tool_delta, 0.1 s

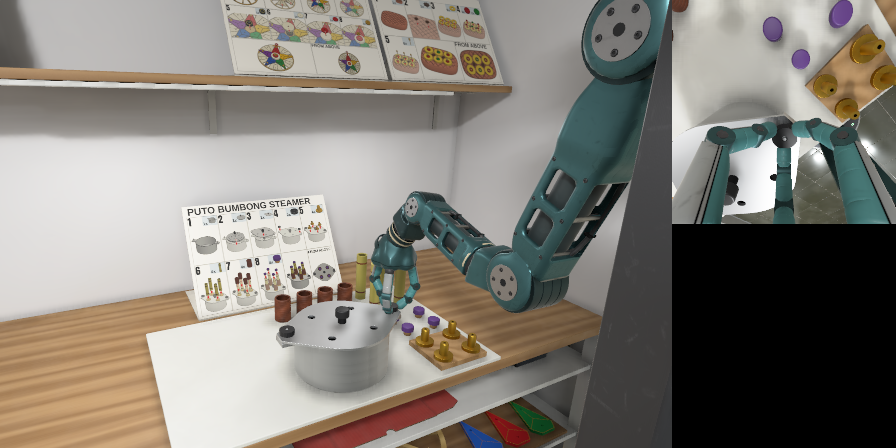R 132 448 906, -1 100 -1, 65 0 -76, 23, tips 0 -18 150, 17 10 150, -19 11 151. Base. Camera 573, 1 28 96, 100 -2 0

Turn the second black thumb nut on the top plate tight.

R497499498501501503485t500512494i481489489m520488488 B500500500
